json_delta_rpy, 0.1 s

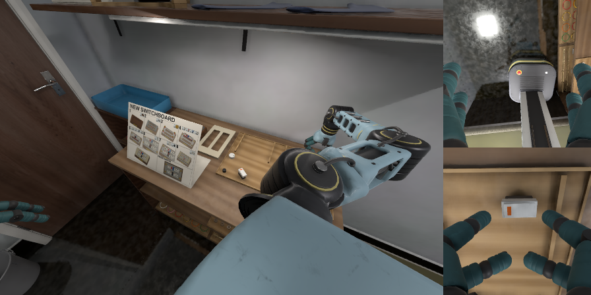R 10 -748 77, -1 0 -100, -98 -18 1, 52, tips 18 -34 131, 19 33 131, -19 14 109, -19 -13 109. L 522 142 271, 0 0 -100, 0 -100 0, 112, tips 19 66 131, 19 -66 131, -19 -66 131, -19 66 131. Base. Head -54 46. Camera 99 -68 627, 41 -57 -72, -81 -58 0

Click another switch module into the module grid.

{"right": {"position": {"x": -0.2, "y": 0.4, "z": -6.5}, "grip": 0.47}}
